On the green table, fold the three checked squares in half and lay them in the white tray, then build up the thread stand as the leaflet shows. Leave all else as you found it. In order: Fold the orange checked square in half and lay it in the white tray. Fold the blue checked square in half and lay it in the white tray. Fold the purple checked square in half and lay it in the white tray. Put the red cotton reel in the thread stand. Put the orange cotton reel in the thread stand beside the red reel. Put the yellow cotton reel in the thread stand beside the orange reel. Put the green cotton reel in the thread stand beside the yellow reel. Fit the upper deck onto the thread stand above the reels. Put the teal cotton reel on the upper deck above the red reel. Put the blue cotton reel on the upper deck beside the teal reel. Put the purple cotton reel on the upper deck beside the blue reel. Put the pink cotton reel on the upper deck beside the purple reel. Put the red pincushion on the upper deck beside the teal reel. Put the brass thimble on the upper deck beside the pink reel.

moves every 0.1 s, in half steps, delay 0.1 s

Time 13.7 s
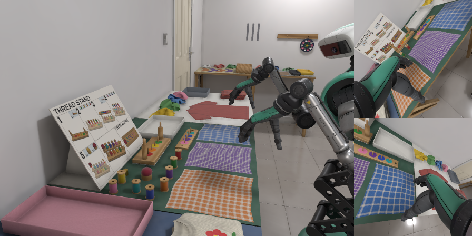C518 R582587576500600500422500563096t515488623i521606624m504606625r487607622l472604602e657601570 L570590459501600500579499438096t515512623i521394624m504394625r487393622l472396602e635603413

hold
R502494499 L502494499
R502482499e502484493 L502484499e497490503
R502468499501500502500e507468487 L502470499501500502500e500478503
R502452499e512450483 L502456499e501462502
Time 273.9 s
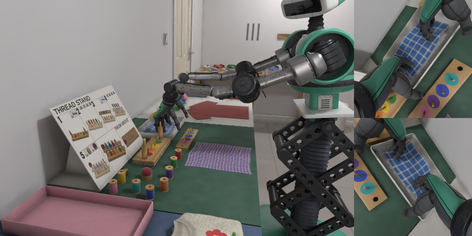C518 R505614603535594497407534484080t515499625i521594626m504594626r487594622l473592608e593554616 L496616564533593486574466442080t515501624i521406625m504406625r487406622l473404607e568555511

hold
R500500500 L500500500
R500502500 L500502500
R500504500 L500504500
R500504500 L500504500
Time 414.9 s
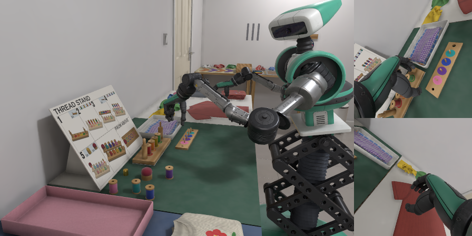C518 R562598644473596509408472528047t514516624i521578625m504578625r487578622l472580610e674590654 L501597537500600500566500425060t515490624i524416625m506416625r490460566l479461560e570576460

R446488516503504513500
R446486516504504515500
R449486513504504515500
R468490508
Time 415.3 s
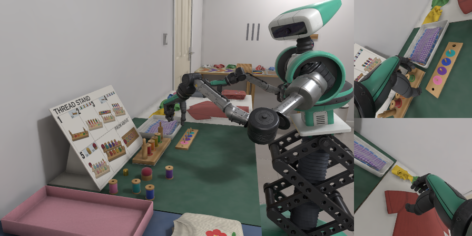C518 R550595647465593512412463530047t514516624i521578625m504578625r487578622l472580610e665591656 L501597537500600500566500425060t515490624i524416625m506416625r490460566l479461560e570576460

hold
hold
hold
hold
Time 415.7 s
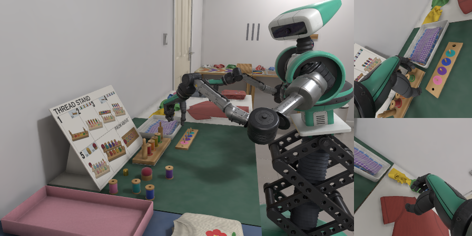C518 R546594648462592513413460530047t514516624i521578625m504578625r487578622l472580610e662592656 L501597537500600500566500425060t515490624i524416625m506416625r490460566l479461560e570576460

R500498500 L500498500
R500496500e498502510 L500496500e493508501
Re493510513 Le490516500
Re487520516 Le484524500
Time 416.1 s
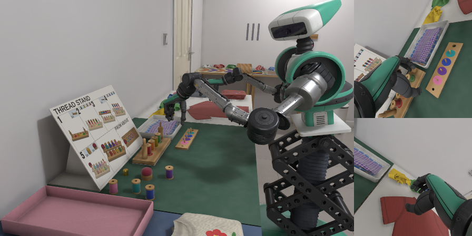C518 R546593648462591513414460530047t514516624i521578625m504578625r487578622l472580610e662592656 L501596537500600500566500425060t515490624i524416625m506416625r490460566l479461560e570576460

R498496501e483526514 L500496500e482526500
Re480530516 Le480532501
Re478532518 Le478534502
R500498500e480530516 L500498500e478532502
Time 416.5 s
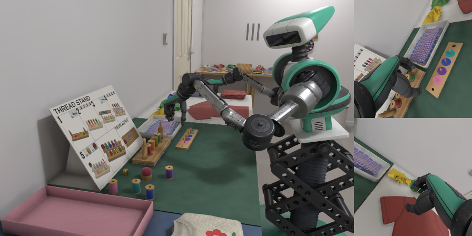C518 R546593648462592513414460530047t514516624i521578625m504578625r487578622l472580610e659597659 L501597537500600500566500425060t515490624i524416625m506416625r490460566l479461560e567581460

R498500501e482524512 L500500500e481526502
R500500500e489516509 Le488518502
hold
hold
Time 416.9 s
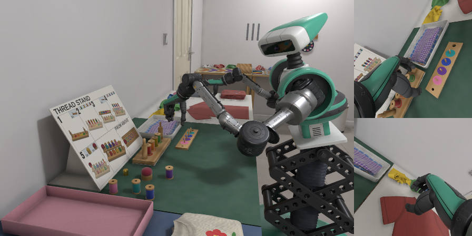C518 R546594648462591513414460530047t514516624i521578625m504578625r487578622l472580610e655602662 L501597537500600500566500425060t515490624i524416625m506416625r490460566l479461560e563587460

hold
hold
hold
hold
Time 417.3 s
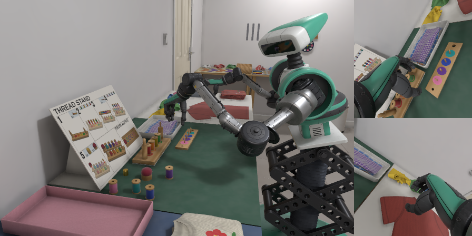C518 R546593648462591513414460530047t514516624i521578625m504578625r487578622l472580610e655602662 L501597537500600500566500425060t515490624i524416625m506416625r490460566l479461560e563587460

L503500500500504500500
L506500501500508500500
L507500502500512500500
L507500502500514500500t500501500
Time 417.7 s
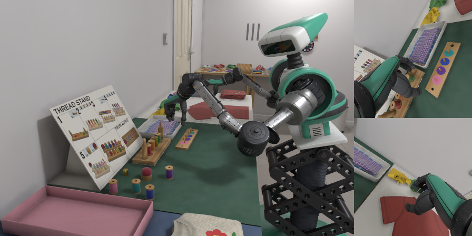C518 R546594648462591513414460530047t514516624i521578625m504578625r487578622l472580610e655602662 L502597537500600500563500423060t515490624i524416625m506416625r490460566l479461560e563587460

L510500502500516500500
L511500504500520500500
L514500504500524500500
L514502504500526500500i500499500m500499500
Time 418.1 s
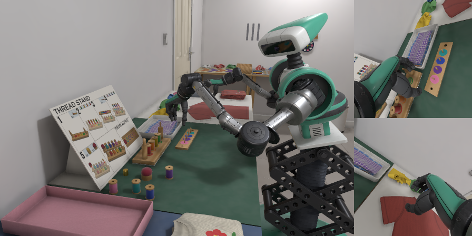C518 R546594648462591513414460530047t514516624i521578625m504578625r487578622l472580610e655602662 L504597538500600500553500415060t515491624i524416625m506416625r490460566l479461560e563587460

L515502506500530500500
L516502507499532498500t500501500m500499500
L516502507500534500500
L516502507500536500500m500499500
